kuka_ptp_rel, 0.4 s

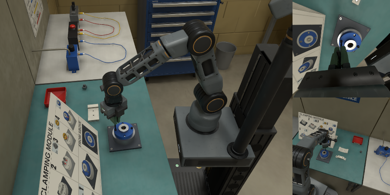R joints -12 15 110 0 55 -118, 465 82 132, 0 0 -100, -77 -64 0, 5. Torso joints 505. Base. Camera 390 777 903, -5 -73 -68, -100 3 4

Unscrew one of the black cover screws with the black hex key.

PTP_REL {A1 -0.05, A2 -0.08, A3 -0.40, A4 -0.08, A5 0.65, A6 -43.77}
GRIP(0.0)
